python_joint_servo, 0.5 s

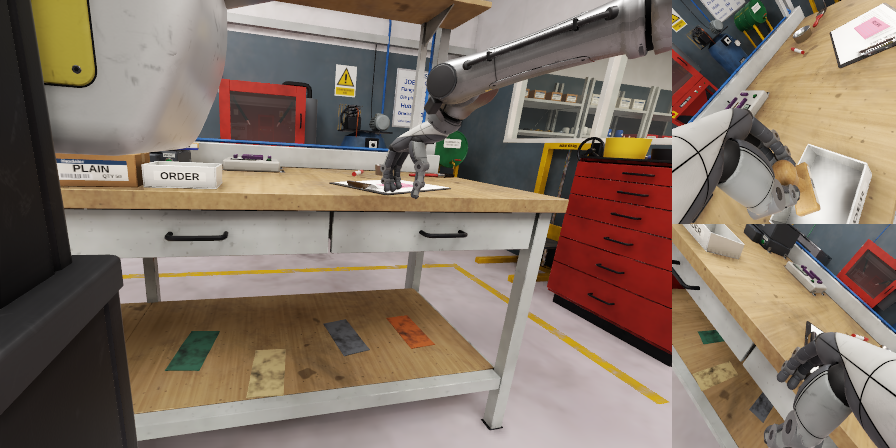R joints -49 83 30 136 72 -39 11, 399 -480 882, 5 2 -100, 93 37 5, 53, tips 13 16 134, 25 86 136, 7 86 136, -11 86 132. L joints 93 49 -79 104 -106 58 -132, 581 -8 987, 0 0 -100, -82 57 0, 16, tips 16 -33 134, 25 -66 135, 6 -64 135, -11 -60 131. Torso joints 655. Camera -224 -185 967, 94 -23 -25, -22 -97 6
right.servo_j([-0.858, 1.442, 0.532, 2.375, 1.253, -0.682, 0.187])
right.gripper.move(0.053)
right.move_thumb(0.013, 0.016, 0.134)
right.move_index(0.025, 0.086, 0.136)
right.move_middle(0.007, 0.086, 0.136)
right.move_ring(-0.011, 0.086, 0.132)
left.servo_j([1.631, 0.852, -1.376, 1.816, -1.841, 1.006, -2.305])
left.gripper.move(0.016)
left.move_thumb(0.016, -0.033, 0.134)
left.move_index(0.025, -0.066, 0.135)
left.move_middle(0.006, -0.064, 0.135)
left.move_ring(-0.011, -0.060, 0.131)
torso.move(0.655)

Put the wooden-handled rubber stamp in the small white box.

right.move_index(0.025, 0.085, 0.136)
right.move_middle(0.007, 0.085, 0.136)
left.servo_j([1.546, 0.811, -1.420, 1.848, -1.991, 0.967, -2.212])
left.gripper.move(0.001)
left.move_thumb(0.015, -0.049, 0.129)
left.move_index(0.024, -0.058, 0.132)
left.move_middle(0.006, -0.057, 0.133)
